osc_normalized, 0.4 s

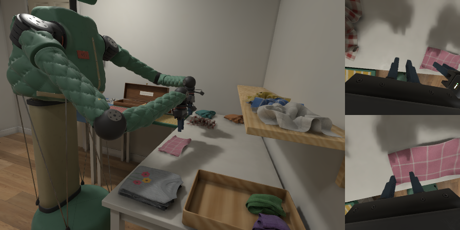R 669 175 857, 9 -1 -100, -3 -100 1, 37. L 679 354 917, 17 -14 -98, -2 -99 14, 20. Base. Camera 931 -850 1213, -29 92 -25, 94 32 8

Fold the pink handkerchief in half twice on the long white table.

[-0.007, 0.106, -0.263, -0.003, 0.119, -0.056, 0.33, 0.002, 0.004, -0.003, 0.000, 0.000, 0.000, 0.64, 0.000, 0.000, 0.000]
